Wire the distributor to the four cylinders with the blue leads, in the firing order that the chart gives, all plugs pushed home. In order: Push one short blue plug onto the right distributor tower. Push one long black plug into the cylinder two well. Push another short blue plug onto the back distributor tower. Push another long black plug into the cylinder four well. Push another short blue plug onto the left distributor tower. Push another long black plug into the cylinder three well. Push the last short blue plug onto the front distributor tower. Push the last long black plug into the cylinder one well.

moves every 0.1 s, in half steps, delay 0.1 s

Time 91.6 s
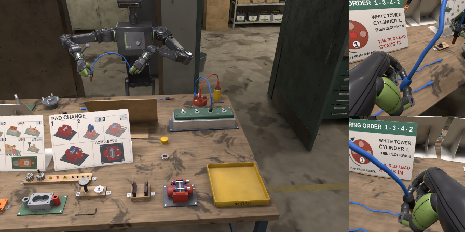C533 R357711702563577497496499400007t517530606i518559609m507545563r490543556l478542551e287685793 L414717728428569513517499599004t515467607i518441608m506455563r490457556l478458551e518713777

R521478503499502484500 L490478507501502516500
hold
hold
R502498503 L502498503498500501500
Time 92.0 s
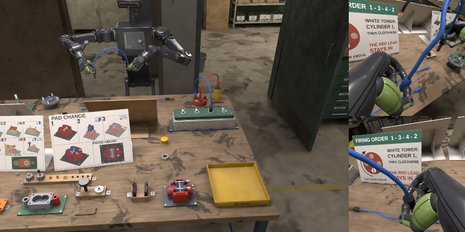C533 R361707702571571496495500400007t517530606i518559609m507545563r490543556l478542551e287685793 L412713729422561514518500598004t515467607i518441608m506455563r490457556l478458551e518715777

hold
hold
hold
hold
B502505500
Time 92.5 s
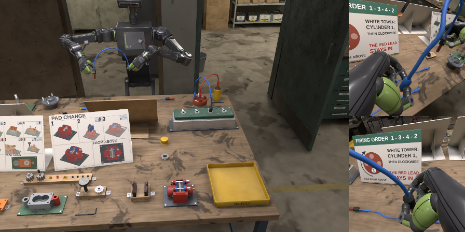C533 R361707702571571496495500400007t517530606i518559609m507545563r490543556l478542551e287685793 L412713729422561514518500598004t515467607i518441608m506455563r490457556l478458551e518715778

B506513500
B510522500
B514531500
B518539500
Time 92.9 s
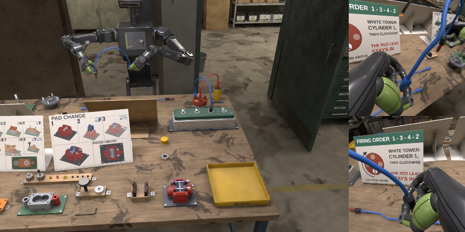C533 R369707699571570496495500400007t517530606i518559609m507545563r490543556l478542551e297685789 L420713726422562514518500598004t515467607i518441608m506455563r490457556l478458551e527715775

B522546500
B524551500
B526556499
Rt500502499i502489494 B527559499
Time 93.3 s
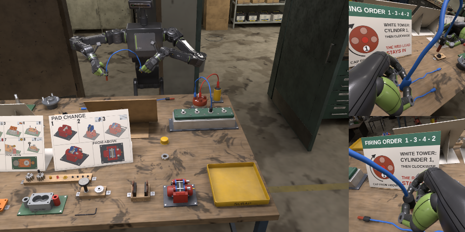C533 R390707692571571496495500400007t517530606i518559609m507545563r490543556l478542551e319685781 L440713718422561514518500598004t515467607i518441608m506455563r490457556l478458551e550715766

B528561500
B528561500
B528561499
B527558499
